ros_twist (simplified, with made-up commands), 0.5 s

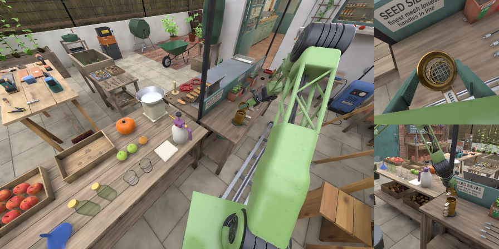R 975 -67 210, 36 43 -83, 76 -65 0, 80. Camera 16 214 915, 65 16 -74, 24 -97 0

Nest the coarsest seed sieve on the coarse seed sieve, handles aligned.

twist: {linear: {x: -0.004, y: -0.007, z: -0.008}, angular: {x: 0.01, y: 0.00, z: 0.03}}
gripper: {position: 0.068}
